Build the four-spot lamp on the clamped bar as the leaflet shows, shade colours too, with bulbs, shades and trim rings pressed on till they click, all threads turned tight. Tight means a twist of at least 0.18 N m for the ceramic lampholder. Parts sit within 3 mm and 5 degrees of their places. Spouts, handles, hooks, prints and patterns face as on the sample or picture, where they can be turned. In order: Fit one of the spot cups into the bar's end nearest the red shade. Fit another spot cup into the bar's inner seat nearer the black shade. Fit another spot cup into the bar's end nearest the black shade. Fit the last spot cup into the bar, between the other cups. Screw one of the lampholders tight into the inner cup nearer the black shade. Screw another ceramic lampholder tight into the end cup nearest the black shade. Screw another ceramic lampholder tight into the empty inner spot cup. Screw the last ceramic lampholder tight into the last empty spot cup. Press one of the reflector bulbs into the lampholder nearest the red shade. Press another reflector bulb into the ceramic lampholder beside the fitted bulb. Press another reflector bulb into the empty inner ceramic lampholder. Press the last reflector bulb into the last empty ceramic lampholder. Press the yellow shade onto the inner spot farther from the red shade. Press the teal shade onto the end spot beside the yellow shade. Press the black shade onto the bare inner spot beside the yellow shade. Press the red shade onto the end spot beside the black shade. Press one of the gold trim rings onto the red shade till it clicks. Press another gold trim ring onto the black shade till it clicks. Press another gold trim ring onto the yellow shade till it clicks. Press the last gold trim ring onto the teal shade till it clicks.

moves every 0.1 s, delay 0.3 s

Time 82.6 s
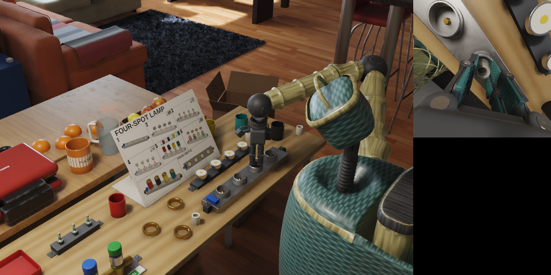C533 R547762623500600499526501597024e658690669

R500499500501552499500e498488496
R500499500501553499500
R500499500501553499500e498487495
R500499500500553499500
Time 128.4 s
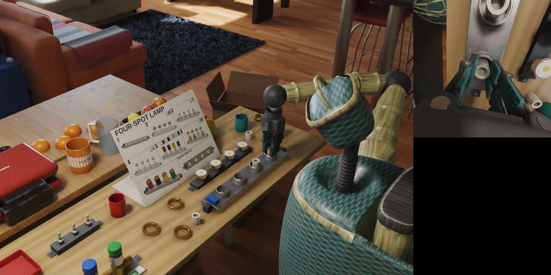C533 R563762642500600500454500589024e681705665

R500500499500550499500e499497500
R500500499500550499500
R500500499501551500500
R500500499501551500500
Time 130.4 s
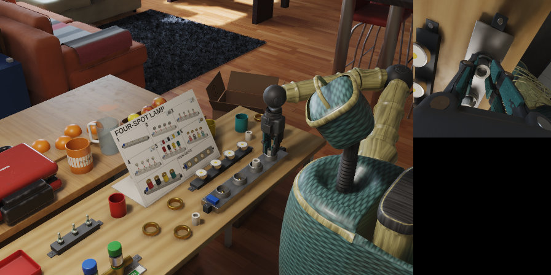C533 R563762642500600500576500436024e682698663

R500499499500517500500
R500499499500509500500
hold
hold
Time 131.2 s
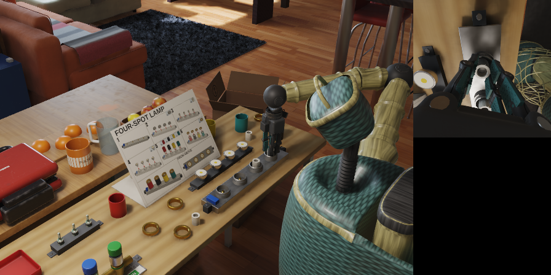C533 R563762642500600500549500413025e682697662

R499495500500500500500e500503501
R499485501e501499499
R496480508500496500505e499493498
R492482518500489500500e495493500
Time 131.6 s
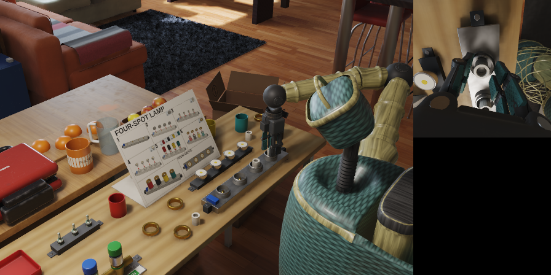C533 R563761642500600500547500412041e681697662

R488491527500485500500e492495502
R486499533500483500500e489496504
R486504534500482500500e487498505
R485505534501482500500e488497505
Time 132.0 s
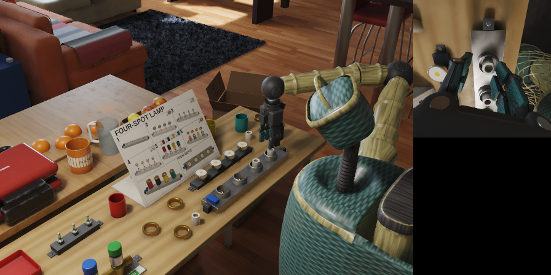C533 R560755649500600500559500419046e680694662

R485506535501482500500e486499506
R485506535501482500500
R486507534500482500500
R486506534500482500500
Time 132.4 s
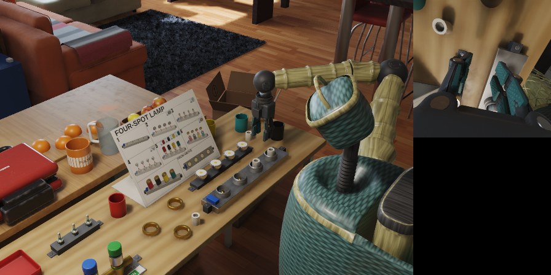C533 R554756664500600500578500438046e674693664

R486506532501483501500
R488505528501486501500
R491504521501490500500e489501504
R494502514501494500500
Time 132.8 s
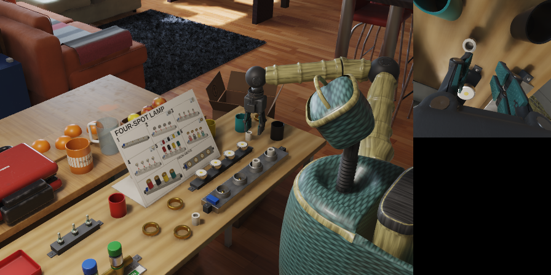C533 R547759679500600499592499461046e666692667

R497501507
hold
hold
hold
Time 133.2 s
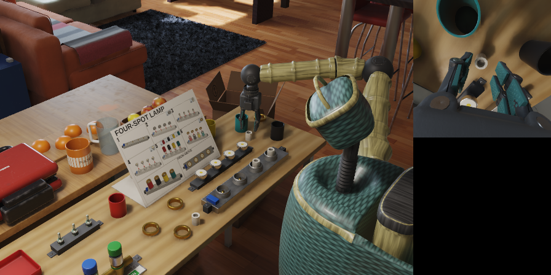C533 R545761686500600500596500470046e663692668

hold
R499507499
R498514499
R498517499
R499516499
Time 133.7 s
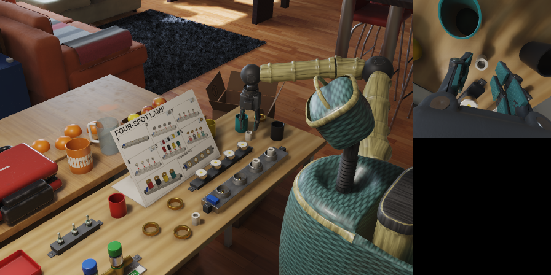C533 R545761686500600500596500470046e663692668

R500513499
R500508499
R500504499
hold
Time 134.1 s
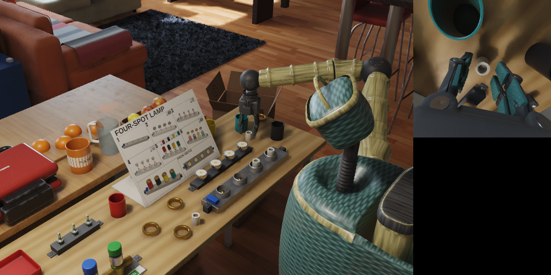C533 R544768686500600500596500470046e662693669

hold
R500499500500499500460
R500499500500499500460
R500499499500500500460
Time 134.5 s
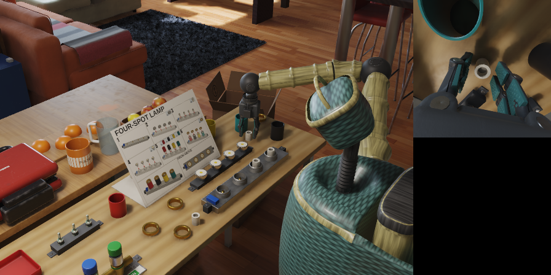C533 R544770685500600500595500470046e662693669

R499500499500500500475
hold
hold
hold
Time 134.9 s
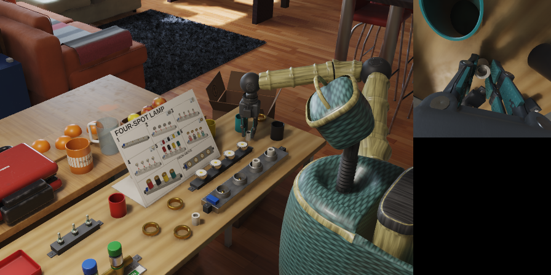C533 R544770685500600500596500471025e662693669

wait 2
R500489499500498500500e502501500
R499477497500495500500e503497498
R497468488500490500500e501492497
R494466479500485500500
R492474469500483500500
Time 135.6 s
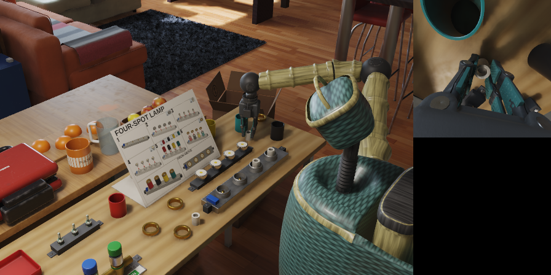C533 R544767685500600500596500473024e662693668

R490484461500482500500
R489492457500482499500e490491499
R489496456499482499500e488493500
R488497456499482500500e487492500
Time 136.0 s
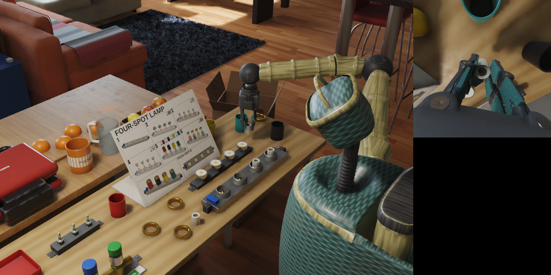C533 R542755675500600501600500495024e661688667

R489497456499482500500e486490500
R489497456499482500500e485489499
R488498456499482500500e483489499
R488498457499482500500e481489499
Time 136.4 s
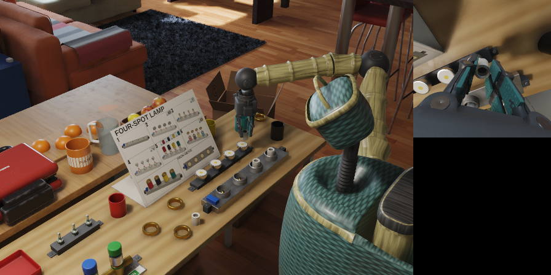C533 R537753656500600501597500522024e655684667

R489497457499482500500e480488499
R489497456499482501500e478487497
R488497456499482501500e476487497
R488498457500483500500e474488497
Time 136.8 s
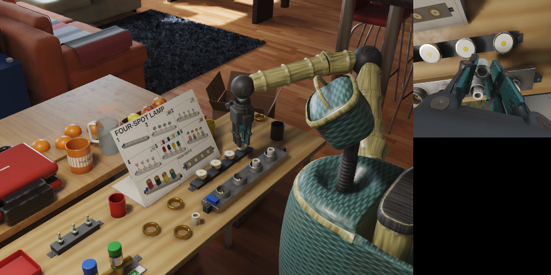C533 R533752637501600501588499548024e647678666

R489500458500483500500e473489497
R491502464499485500500e476491497
R493503472499488500500e480494498
R495504482499493500500
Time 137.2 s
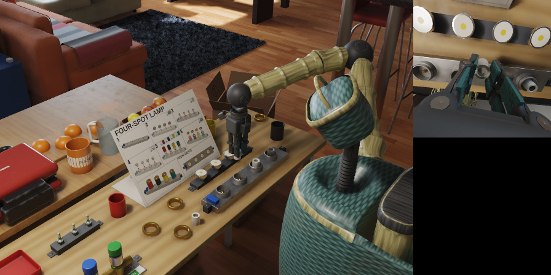C533 R528751618500600501572499570024e635673664

R497505490499497500500
R499503496
hold
hold
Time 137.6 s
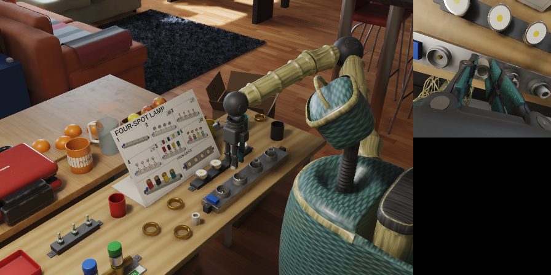C533 R526753608501600501561499580024e629671663

hold
R506503494
R512506490
R513508490
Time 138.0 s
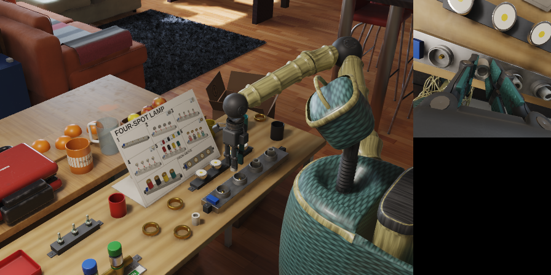C533 R526754607500600500560500580024e629671663

R510509492
R505511495e499506504
R502511498
R500511500
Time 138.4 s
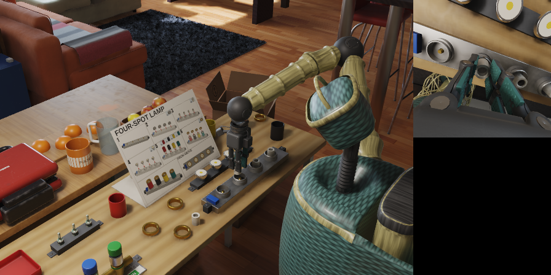C533 R530756604500600500560500580024e631671663

R500511500
hold
R499503499
hold
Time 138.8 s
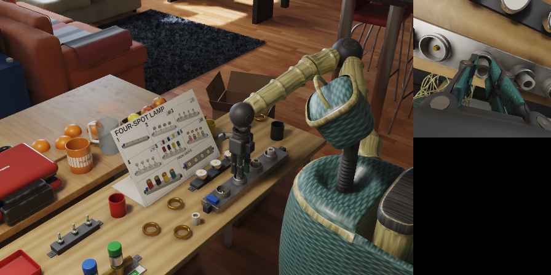C533 R531761603500600500560500580024e629673665

hold
R499503499500519500500
R499503499500538500500e499489494
R499503499500545500500
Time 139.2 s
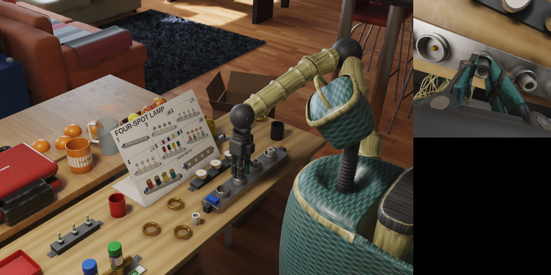C533 R531762603500600500560500580024e629673665

R499503499500545500500e499486491
R499503499500546500500
R499503499500546500500e498483489
R499503499500546500500e498483489
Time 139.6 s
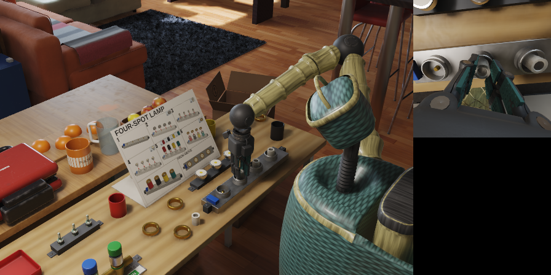C533 R531762603500600500595500531024e629667661

R499503499500546500500e498482488
R500503499501546500500e497481486
R500503499500543500500
R500503499500527500500
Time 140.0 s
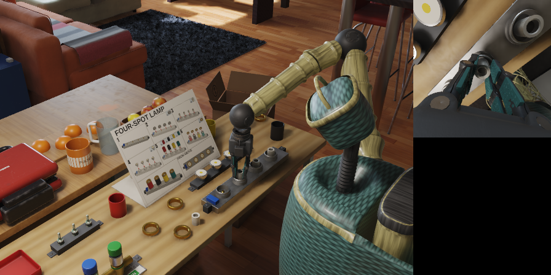C533 R531762603500600500593500464024e629659656

hold
R500503499500502500500
hold
R500503499500500500512
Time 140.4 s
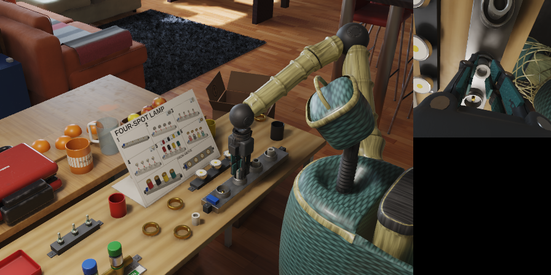C533 R531762603500600500572500430024e629654651

hold
hold
hold
R500499500501499500500
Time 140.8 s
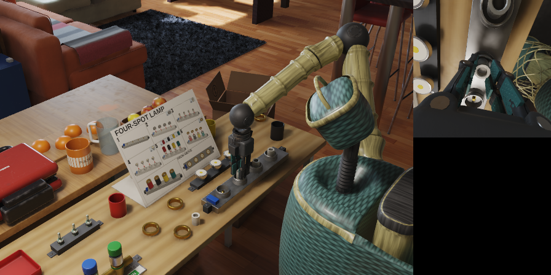C533 R531762603500600500571500430037e628654651

R500497500500493500500e502504504
R499495500500483500500
R499497500500467500500e503516513
R500499499500454500500
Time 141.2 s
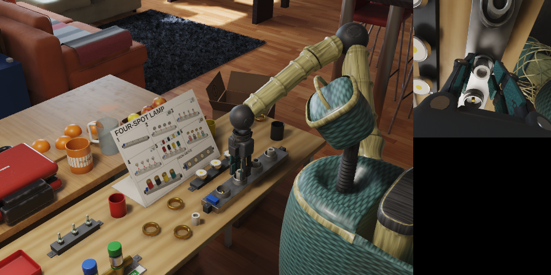C533 R531762603500600500574500433036e629654652

R500501500500447500500e502524518
R500500500500446500500
R500500500499447499500e500522515
R500500499500446499500e500523514
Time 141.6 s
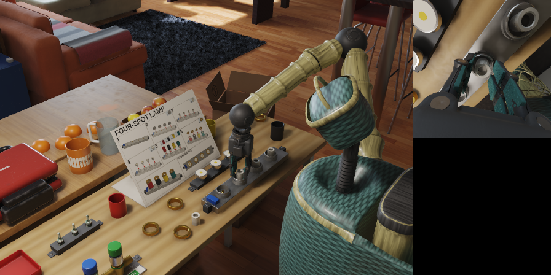C533 R531761603500600501599500490037e630662658

R500501500500446500500
R500500500500446500500e500518510
R499499499500446500500
R499501499500447500500e498518510
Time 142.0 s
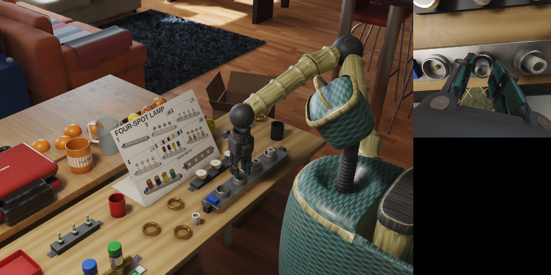C533 R531761603500600500576500565036e630671663

R500501499500447500500
R501500500500448499500e499516508
R500500500500449499500
R499500500500449500500e499515507
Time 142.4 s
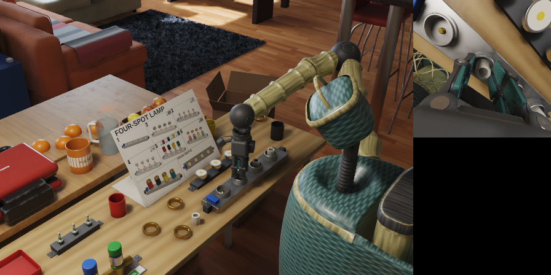C533 R531761603500600500506500600037e629678668

R499500499499449500500
R500500499500449499500e499514507
R500500500500448500500
R500500500500448500500e499514505
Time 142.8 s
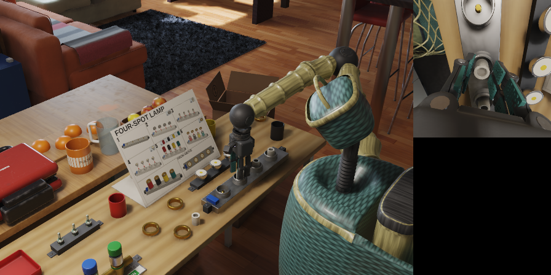C533 R531761603500600500435500576036e629684670

R500500500500449500500
R500501499500449500500e499512505
R500500499500449500500
R500500500500449500500e498513504
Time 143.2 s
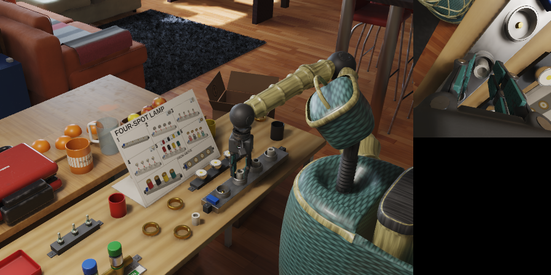C533 R531761603500600500400500508036e628690673

R500500500500448499500
R500500500500448499500e497513504
R499499499500449500500
R500500499499449500500e499512504
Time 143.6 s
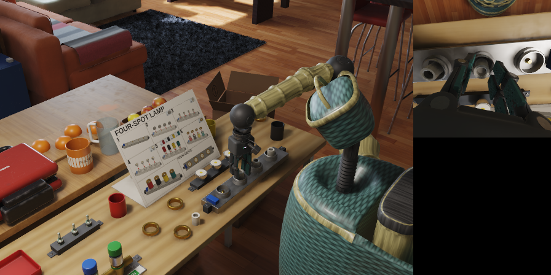C533 R531761603500600500423500436036e627695674

R500500500500449500500
R500501500500449500500e498511503
R500500499500454500500
R500500499500472500500
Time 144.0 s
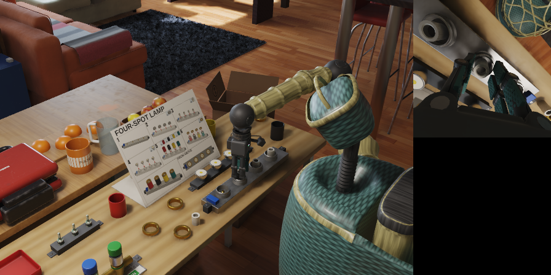C533 R531761603500600500489500401037e627700676

R500500500500490500500
hold
R499500500500500499463
hold
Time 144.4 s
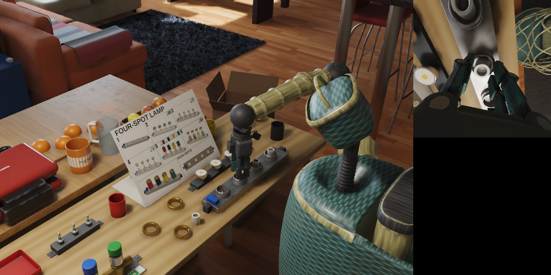C533 R531761603500600500533500406036e627702677

R500500499
hold
hold
hold
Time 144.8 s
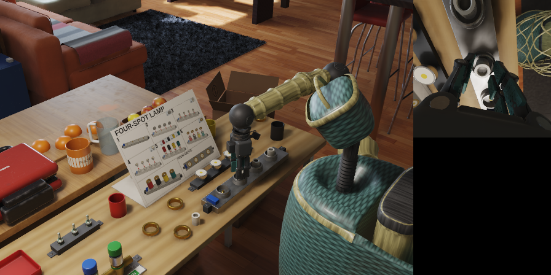C533 R531761603500600500533500406037e626702677

hold
hold
hold
hold
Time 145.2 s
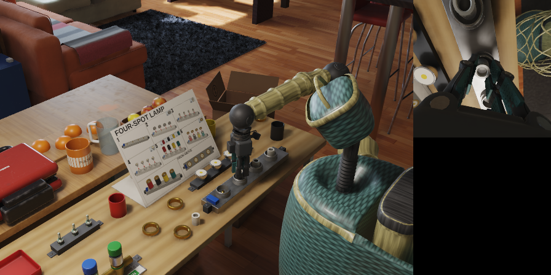C533 R531761604500600500533500406024e626702677

R499500499500522501500e502499500
R499500499500544501500
R499500499500552500500e501490497
R499499499500552500500
R500499499500553501500e503492497
R500499499501552501500
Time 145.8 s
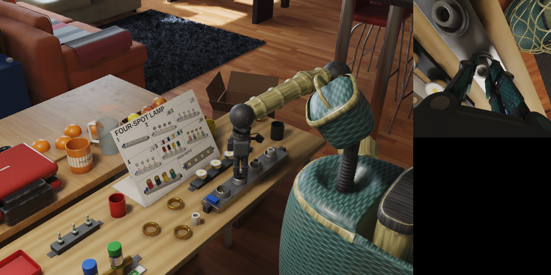C533 R531761604501600500483500401024e627699676

R499499499501552500500e501488497
R499499499500553500500
R499499499500552500500e502488496
R499499498501552500500e501489497
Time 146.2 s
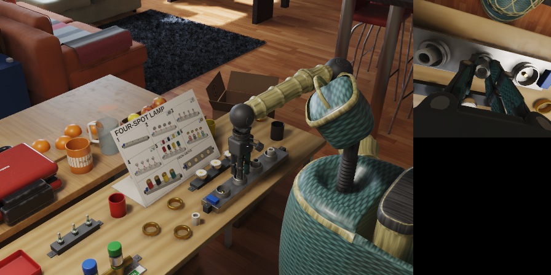C533 R531762604500600500419500442024e627695674

R499499498501552500500
R499499499501552500500e500487495
R499499499501552500500
R499499499500552500500e501487495
